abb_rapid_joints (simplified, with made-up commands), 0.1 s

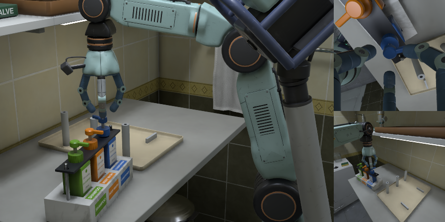R joints 9 -5 73 2 97 71, 419 -50 1058, 0 0 -100, 18 -98 0, 41, tips 0 -28 146, 25 14 147, -25 14 146. Torso joints 21. Base. Camera 207 1044 1428, 5 -95 -32, -100 -5 0
MoveAbsJ [9.1,-4.8,73.4,2.1,97.3,71.1], v10, fine, tool0;
g_MoveTo 41.4;
Set_thumb [0.0,-28.5,146.2];
Set_index [25.3,14.4,146.6];
Set_middle [-24.6,14.3,146.5];
Set_torso [21.4];
Set_base [0.0,0.0,0.0];

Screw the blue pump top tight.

MoveAbsJ [9.0,-4.5,73.0,2.0,97.8,44.7], v20, fine, tool0;
g_MoveTo 41.8;
Set_thumb [0.0,-28.6,146.3];
Set_index [25.5,15.0,146.5];
Set_middle [-24.6,14.4,146.4];
Set_base [-0.1,-0.1,0.0];
